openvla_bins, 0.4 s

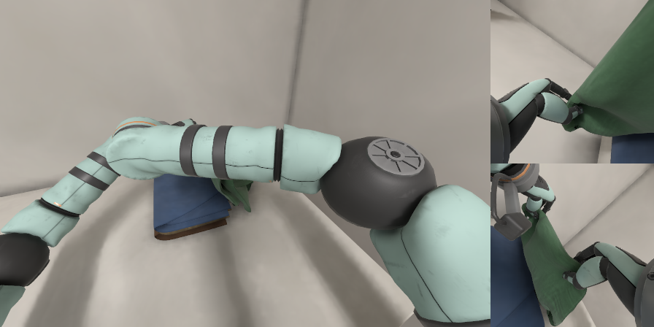R -86 2 430, 17 58 80, 44 -77 46, 1, tips 15 36 102, 17 50 105, 7 49 104. L -163 -88 571, 26 32 91, -49 86 -17, 0, tips 18 -36 102, 18 -51 106, 1 -44 105. Base. Head 0 12. Camera 398, 0 -84 -54

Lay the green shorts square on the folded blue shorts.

117 136 127 129 123 134 0 128 128 128 128 128 128 128 128 128 117 136 127 132 125 127 0 128 128 128 128 128 128 128 128 128 128 128 128 128 128
